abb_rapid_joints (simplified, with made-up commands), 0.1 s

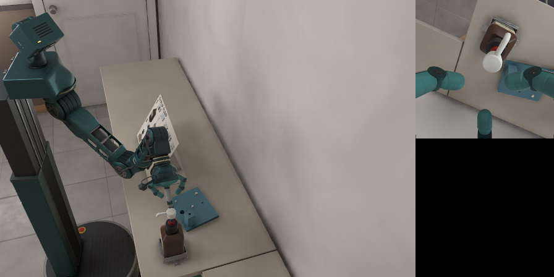R joints 35 50 103 -33 -110 -150, 471 -349 341, 13 -12 -98, -5 99 -12, 51, tips 0 -34 139, 29 17 139, -29 17 139. Torso joints 704. Base. Camera 463 -1207 1377, 12 75 -66, 99 -13 3
MoveAbsJ [35.2,49.7,102.5,-33.4,-110.5,-149.8], v10, fine, tool0;
g_MoveTo 51.4;
Set_thumb [0.0,-34.2,139.2];
Set_index [29.2,16.9,138.7];
Set_middle [-29.5,17.0,138.9];
Set_torso [703.5];
Set_base [0.0,0.0,0.0];

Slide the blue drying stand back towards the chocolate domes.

MoveAbsJ [35.2,49.7,102.4,-33.4,-110.5,-149.7], v10, fine, tool0;
g_MoveTo 60.6;
Set_thumb [0.0,-40.2,144.3];
Set_index [35.2,19.9,143.7];
Set_middle [-35.5,20.0,143.9];
Set_base [0.2,0.0,0.0];
